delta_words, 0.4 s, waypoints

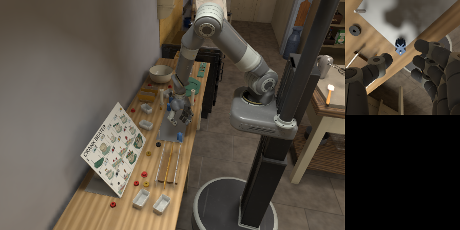R 53 891 1102, 2 100 1, 84 -2 54, 36, tips 0 -30 176, 30 28 178, 0 29 179, -30 29 178. Base. Camera 1036, 1 61 79, 100 -1 0

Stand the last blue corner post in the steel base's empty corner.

R left 19 up 17 away 134 cw 24 open 1t500500500i500500500m500499500r500500500
